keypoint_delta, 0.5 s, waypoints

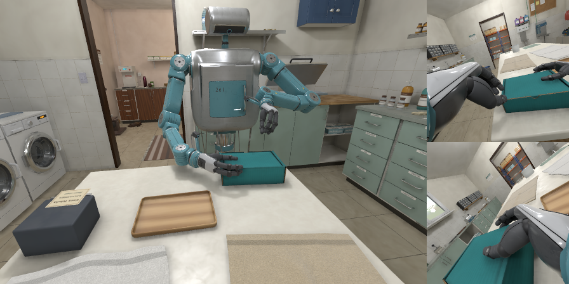R 74 312 608, 99 9 8, 9 -2 -100, 61, tips 17 9 124, 21 85 125, 4 84 125. L 209 247 773, -30 83 -47, -39 34 85, 12, tips 15 -33 124, 21 -61 125, 4 -60 125. Base. Camera 384, -1 35 94, 100 2 0

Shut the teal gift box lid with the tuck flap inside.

R500508504503506485497494494t486500498i500500500m500500500 L501501499497501503501498495t500500500i500500500m500500500 B500500500
